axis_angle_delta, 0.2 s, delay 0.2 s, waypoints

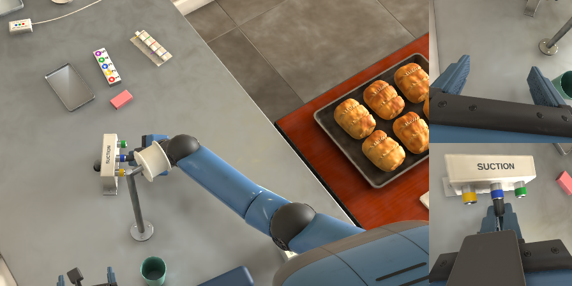R 744 125 865, 51 39 -76, 85 -36 39, 14. L 471 329 928, 76 -9 -65, -18 -98 -8, 94. Base. Camera -101 271 2426, 45 -19 -87, -38 -92 0

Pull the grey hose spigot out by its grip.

right position: -0.8 -1.8 0.0; rotation: -0.07 -0.11 0.99 0.6; gripper: 0.0
left position: 0.0 0.0 0.0
base: 0.0 0.0 0.1
